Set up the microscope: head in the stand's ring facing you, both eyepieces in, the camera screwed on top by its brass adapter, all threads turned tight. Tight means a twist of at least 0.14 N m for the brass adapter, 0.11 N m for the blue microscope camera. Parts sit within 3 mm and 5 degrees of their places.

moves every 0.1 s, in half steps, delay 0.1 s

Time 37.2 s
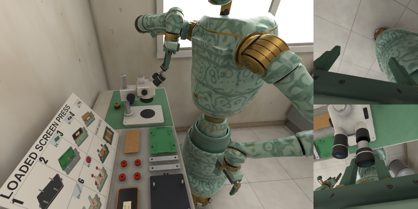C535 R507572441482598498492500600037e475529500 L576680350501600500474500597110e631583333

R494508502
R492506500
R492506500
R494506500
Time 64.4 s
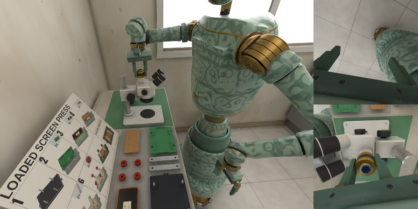C535 R475579430501600500404501472039e475546499 L576680350501600500474500597110e631583333

R500500500500508500490
R500502500500550500490
R502504499500594500500
R502504499500614500500
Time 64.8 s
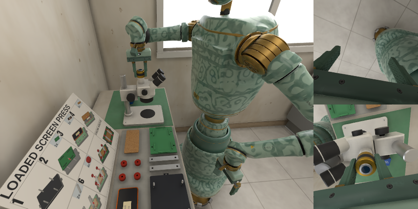C535 R475579430501600500400501497039e475544499 L576680350501600500474500597110e631583333

R502504499502618499500
R502504499502620499500
R502504499501620498500
R502504499501620498500
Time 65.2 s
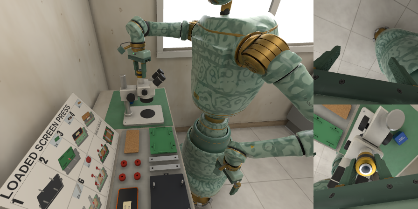C535 R475579430500600500433500574039e475534502 L576680350501600500474500597110e631583333

R502504499501620498500
R504504499501620498500
R504504499501620498500
R504504499501620498500
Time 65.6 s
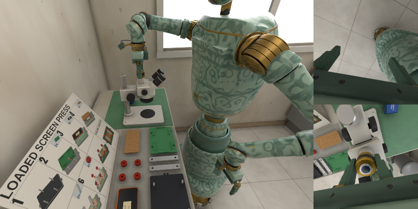C535 R475579430499600500514500599039e476524502 L576680350501600500474500597110e631583333

R504504499501620498500
R504504499499620496500
R504504499499618496500
R503506497499618498500
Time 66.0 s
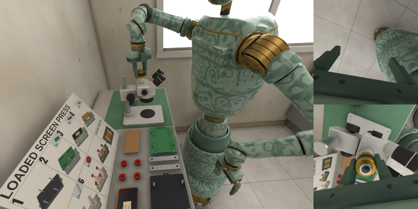C535 R475579430500600500590500543039e479513501 L576680350501600500474500597110e631583333

R503506497501622498500
R503506497501620498500
R503506497499618498500
R503506497499618498500
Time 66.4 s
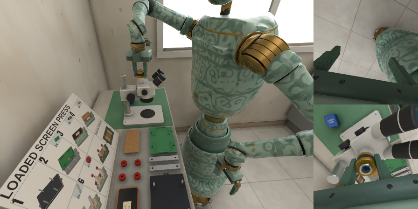C535 R475579430500600500594500467039e482505499 L576680350501600500474500597110e631583333

R503506497499620498500
R503506497499620498500e517468480
R503506497499618498500e506488492
R503506497499622498500e499500498
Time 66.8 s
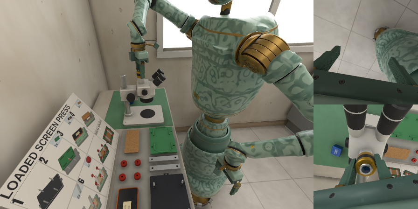C535 R475579430500600500535501406039e486497496 L576680350501600500474500597110e631583333

R503506497499620498500e496506501
R503506497499620498500
R504506499499614498500
R504506499499594498500
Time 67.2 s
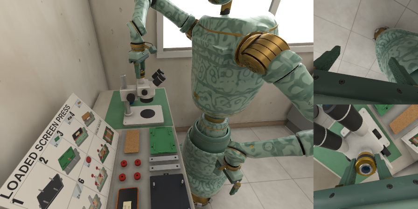C535 R475579430500600500450500413039e487495495 L576680350501600500474500597110e631583334

R504506499499570498500
R504506499499550498500
R504506499499538498500
R504506499499528498500
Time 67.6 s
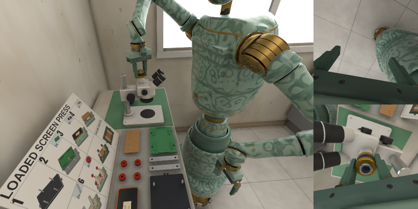C535 R475579430500600500416500446039e491489491 L576680350501600500474500597110e631583334

R504506499499522498500
R504506499499518498500
R504506499499514498500
R504506499499508498500
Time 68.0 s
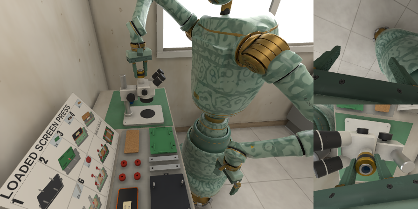C535 R475579430500600500408500460039e493487490 L576680350501600500474500597110e631583334

hold
hold
R500500500500500500500
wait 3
R500500500500500500518
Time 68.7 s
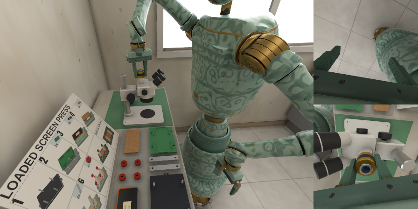C535 R475579430500600500407500462039e493487489 L576680350501600500474500597110e631583334

hold
hold
hold
R502488499
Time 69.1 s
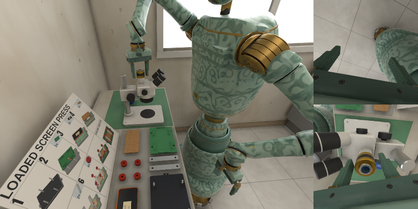C535 R475579430500600500407500462057e493487489 L576680350501600500474500597110e631583334

R504462499499500498500
R495450512499490498500
R472460541500466500500e490512559
R452488566500438500500e466548585
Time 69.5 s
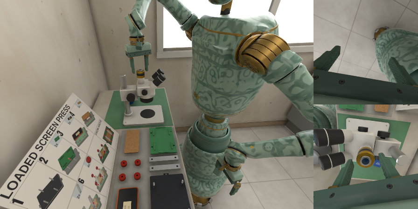C535 R474571432501600500410501457057e495485492 L576680350501600500474500597110e631583334

R448522571500414500500e453580591
R451544568500400500500e454598584
R457556560501396502500
R460562555501394502500
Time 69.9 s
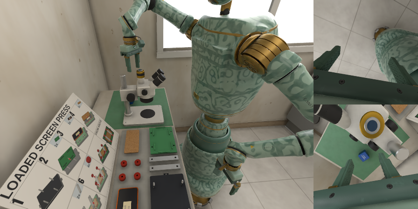C535 R463577446501600500454500411057e487500510 L576680350501600500474500597110e631583334

R464566550501394502500
R466570547501396502500
R471576544500396500500
R474580539500394500500
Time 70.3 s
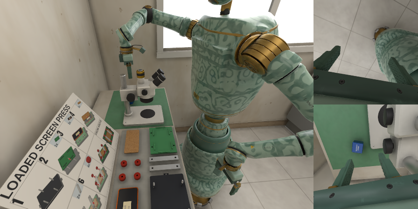C535 R456591457500600500529500404057e482518521 L576680350501600500474500597110e631583333

R478582531499394502500
R481588526499394502500
R485594521501398502500
R491592513500416500500
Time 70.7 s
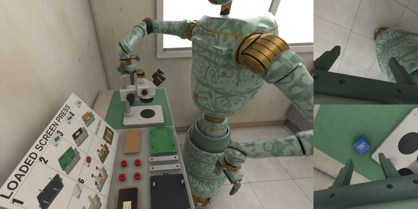C535 R451612464500600500591500460057e482538526 L576680350501600500474500597110e631583333

R498584507500448500500
R500562500499478502500
R499530498499494502500
hold
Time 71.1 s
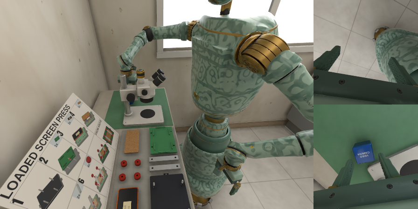C535 R450625465500600500599500483057e482546525 L576680350501600500474500597110e631583333

hold
hold
hold
R499518502500502500525
R495538504e497514490
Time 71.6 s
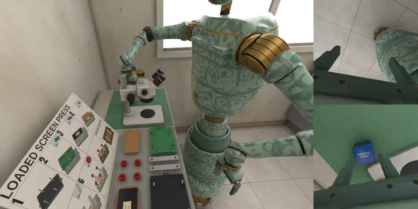C535 R450626465500600500598500482059e482547525 L576680350501600500474500597110e631583333

R495554504
R498558501
R500554500
R500542500
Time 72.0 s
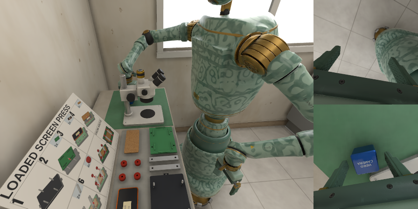C535 R449637465501600500598500482082e482551523 L576680350501600500474500597110e631583333

R500522500
R500506500501502502500
hold
hold
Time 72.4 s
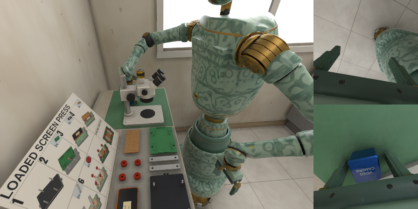C535 R449641465500600500598500481082e482555521 L576680350501600500474500597110e631583333

R501498502500500500460
R501498502500500500460
R502498499500500500460
R502500499500500500460
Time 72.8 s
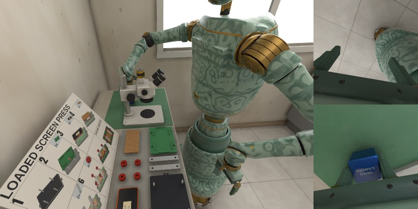C535 R449641465500600500598500481050e482554521 L576680350501600500474500597110e631583333

R500494500500498500490
R500466500500496500490
R500430500500488500490
R501402498498454501500
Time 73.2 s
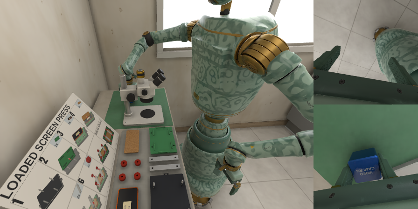C535 R449634465500600500599501485050e482551523 L576680350501600500474500597110e631583333

R505394494500420500500
R504402493500400500500
R506414492500390500500
R507420490500388500500e502468506
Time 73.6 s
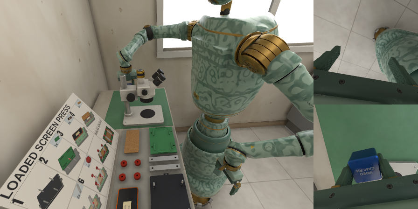C535 R450616464500600499591501541050e482544527 L576680350501600500474500597110e631583333

R509420487502388501500
R512422484502390501500
R513424482500388500500
R515426481500388500500
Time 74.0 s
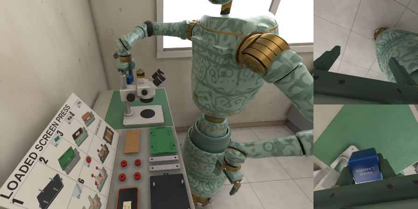C535 R452600461499600500532500595050e482538527 L576680350501600500474500597110e631583334

R519424478500388500500
R519428474500390500500
R521428471500388500500
R524432468500388500500
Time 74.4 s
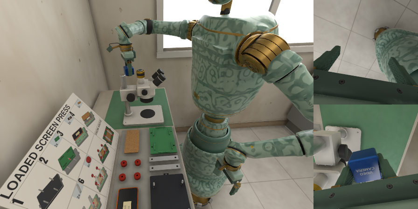C535 R456585456500600499453501588050e481535525 L576680350501600500474500597110e631583334

R527436465500390500500
R529438463501390502500
R530440460501390502500
R535444456500390500500
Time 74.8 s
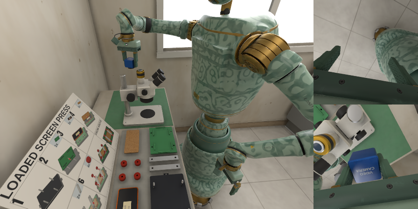C535 R463569447500600499401500515050e479531517 L576680350501600500474500597110e631583334

R538450452500390500500
R543456442500392500500
R550466434500398500500
R544496444500430500500
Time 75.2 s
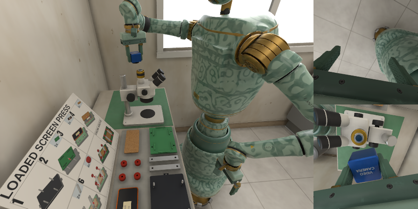C535 R470561437500600499415500448050e477530508 L576680350501600500474500597110e631583334

R532524460500464500500
R515524481500488500500
hold
hold
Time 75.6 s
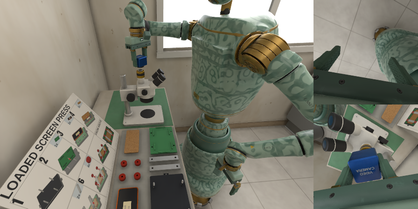C535 R476564430500600500430500428050e475533498 L576680350501600500474500597110e631583334

hold
R501500502500498500500
R498504501500494500500
R496506501500490500500
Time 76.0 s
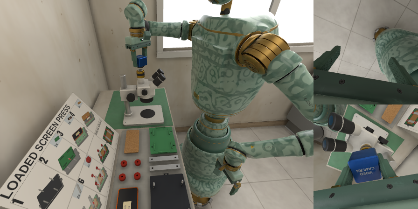C535 R476564430500600500431500427050e475533499 L576680350501600500474500597110e631583334

R496508501500492500500
R498508501
R502508499
R502508501
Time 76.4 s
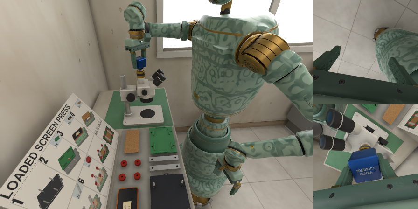C535 R475566430500600500434500424050e475536498 L576680350501600500474500597110e631583334

R502508501
R500508500
R500508500
R500508500
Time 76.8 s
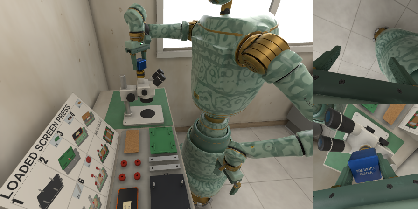C535 R475568430500600500434500425050e475537499 L576680350501600500474500597110e631583334

hold
R501498502
hold
hold
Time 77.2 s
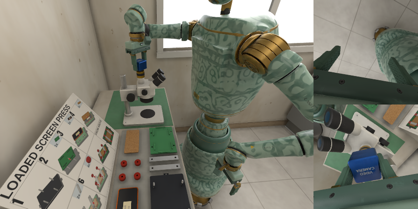C535 R475569430500600500434500425050e475538499 L576680350501600500474500597110e631583334

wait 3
R500500500498550501500
R500502500498598501500
R500504500500618500500
R500504500500622500500
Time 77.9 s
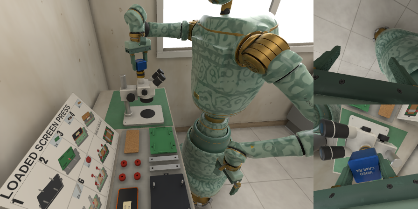C535 R475569430500600500413500451050e475534500 L576680350501600500474500597110e631583334

R500504500500622500500
R500504500500622500500
R500504500500620500500
R500504500499622498500
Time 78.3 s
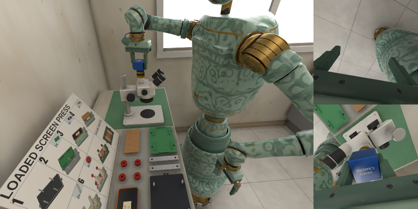C535 R475569430500600500411500546050e477521502 L576680350501600500474500597110e631583334

R500504500499622498500
R500504500499622498500
R500504500499622498500
R500504500499622498500
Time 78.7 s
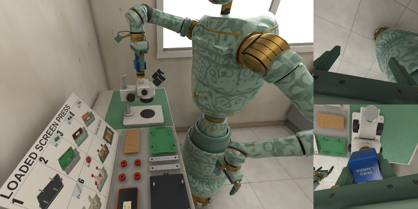C535 R475569430500600500469500595050e479514502 L576680350501600500474500597110e631583334

R502504499499622498500
R502504499499624498500
R502504499498622499500
R502504499498620499500
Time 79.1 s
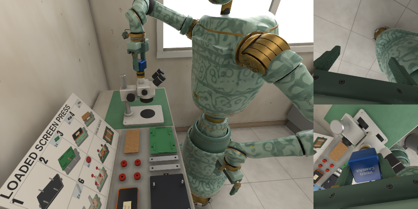C535 R475569430499600500555500583050e483504501 L576680350501600500474500597110e631583334

R502504501498622499500e526452488
R502504501498622499500
R502504501499622498500e519468488
R502504501499622498500e507490496
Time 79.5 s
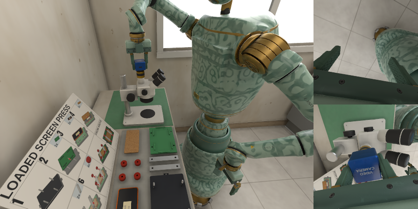C535 R475569430500600500600500499050e489493498 L576680350501600500474500597110e631583334

R502504501498620499500e500500500
R502504501499620498500e500500500
R502504501499620498500e498502501
R502504501498620499500e499504502
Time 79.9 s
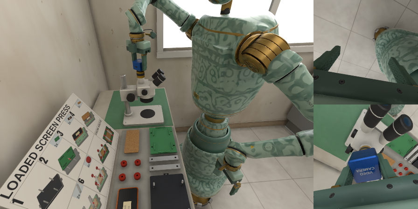C535 R475569430500600500563500422050e489492498 L576680350501600500474500597110e631583334

R504504501498622499500e499502502
R504504501499624498500e499502502
R504502501498624499500e499502502
R504500499498614499500
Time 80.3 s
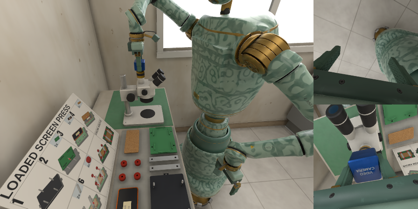C535 R475569430500600500490500400050e489492497 L576680350501600500474500597110e631583334

R504500499499572498500
R504500499498528501500
hold
hold
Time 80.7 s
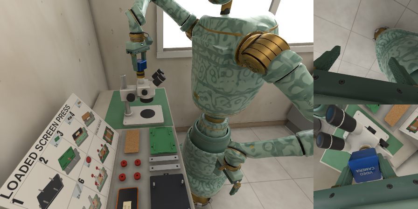C535 R475569430500600500440500420050e491489496 L576680350501600500474500597110e631583334

R504500499498494501533
R504500499498482501500
R502500499498442501500
R500500500500402500500
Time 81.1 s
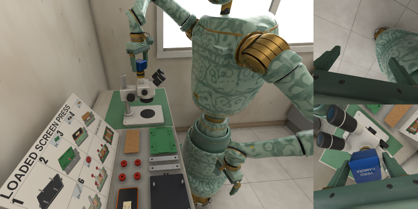C535 R475569430500600500448500415083e490491497 L576680350501600500474500597110e631583334

R499500502500382500500
R498500501500382500500
R500500500500380500500
R500500500501382502500
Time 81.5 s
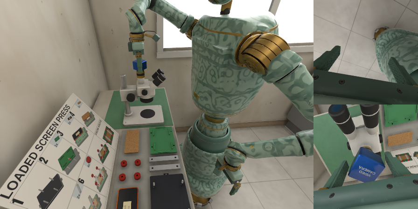C535 R475569430500600500530500405083e484502501 L576680350501600500474500597110e631583334

R501500502499382502500
R501500502500382500500
R500500500500380500500
R500500500501380502500
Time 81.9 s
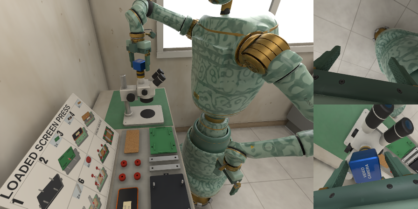C535 R475569430500600499588500452083e481509503 L576680350501600500474500597110e631583334

R500500500501382502500
R500500500501380502500
R500500500500380500500e488550493
R502500501500380500500
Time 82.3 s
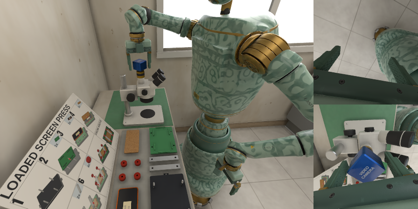C535 R475569430500600500588500547083e477522502 L576680350501600500474500597110e631583334

R502500501501380502500
R500500500499380502500e493550490
R500500500501382502500
R500500500501382502500
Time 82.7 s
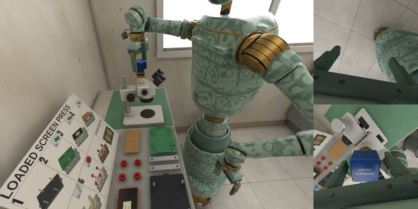C535 R475569430500600499520501598083e475532501 L576680350501600500474500597110e631583334

R502500499501380502500e498530492
R502500499500380500500e499512496
R500500500500380500500e500504500
R501500502501380502500e500500500
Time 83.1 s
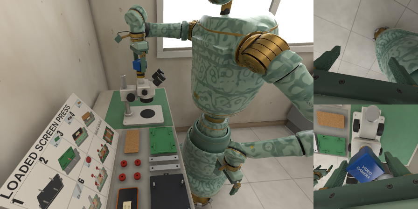C535 R475569430500600500446500584083e475536499 L576680350501600500474500597110e631583334

R501500502499382502500e501498502
R500498500501380502500e501500502
R500498500500378500500e499504498
R500500500500378500500e499510498
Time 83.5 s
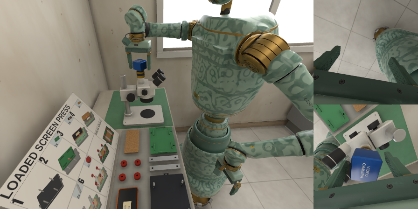C535 R475569430500600500401500513083e475536499 L576680350501600500474500597110e631583334

R500500500500382500500
R501498502501388502500
R502500499501428502500
R502500499500472500500
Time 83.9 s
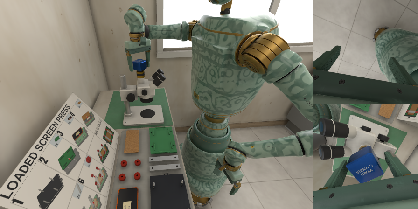C535 R475569430500600500426500433083e475540498 L576680350501600500474500597110e631583334

hold
hold
hold
hold
R500502500500506500460
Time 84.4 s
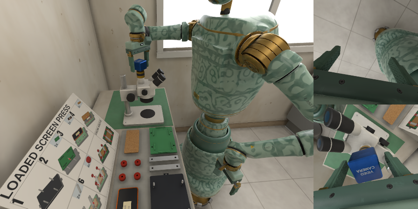C535 R475569430500600500435500424083e475541498 L576680350501600500474500597110e631583334

R500504500500520500460
R500502500500558500460
R501500502500596500460
R501500502500616500490
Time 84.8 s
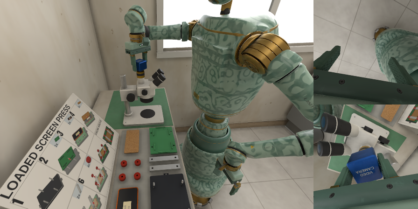C535 R475569430500600500421500439052e475539498 L576680350501600500474500597110e631583334

R500500500500618500490
R500500500500618500490e503462512
R500500500500620500500
R500500500499620498500
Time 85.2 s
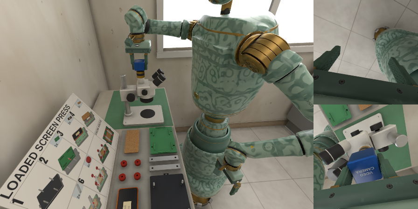C535 R475569430500600500405500530051e476528501 L576680350501600500474500597110e631583334

R500500500499622498500
R500500500499620498500
R500500500500620500500
R500502500500618500500
